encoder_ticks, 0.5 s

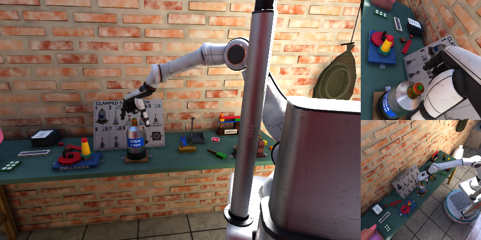R joints -64 29 80 7 38 -35, 341 698 218, 2 5 -100, 21 98 6, 98, tips 22 -15 176, 22 147 177, 9 61 105, -14 57 94, -31 56 84. Torso joints 470. Base. Camera -590 208 586, 91 24 -33, 25 -97 1
1322,2383,2953,2125,2477,1650,98,22,-15,176,22,147,177,9,61,105,-14,57,94,-31,56,84,470,0,0,2048

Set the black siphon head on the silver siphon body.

1322,2368,2920,2093,2530,1657,72,21,0,177,22,122,178,9,61,106,-14,57,94,-30,56,84,470,0,0,2048
